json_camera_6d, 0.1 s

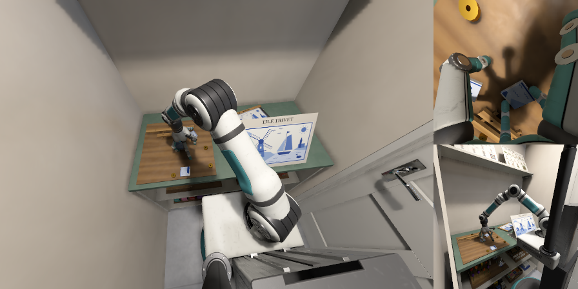R -192 -2 905, 11 55 83, -99 11 6, 96, tips 0 -54 146, 113 -36 129, 35 45 146, -34 45 146, -113 -36 129. Base. Head -8 56. Camera 778, 0 -56 -83
{"arm": {"position": [-0.192, -0.002, 0.905], "rotation": [0.056, 0.829, -0.556, -0.992, 0.108, 0.062], "gripper": 0.096, "thumb": [0.000, -0.054, 0.146], "index": [0.113, -0.036, 0.129], "middle": [0.035, 0.045, 0.146], "ring": [-0.034, 0.045, 0.146], "little": [-0.113, -0.036, 0.129]}, "base": [0.000, 0.000, 0.000], "head": [-0.135, 0.977]}

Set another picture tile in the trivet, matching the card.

{"arm": {"position": [-0.193, 0.000, 0.906], "rotation": [0.056, 0.828, -0.557, -0.992, 0.111, 0.066], "gripper": 0.084, "thumb": [0.000, -0.045, 0.145], "index": [0.110, -0.036, 0.131], "middle": [0.029, 0.040, 0.146], "ring": [-0.029, 0.040, 0.146], "little": [-0.108, -0.035, 0.134]}, "base": [0.000, 0.000, 0.000], "head": [-0.136, 0.977]}
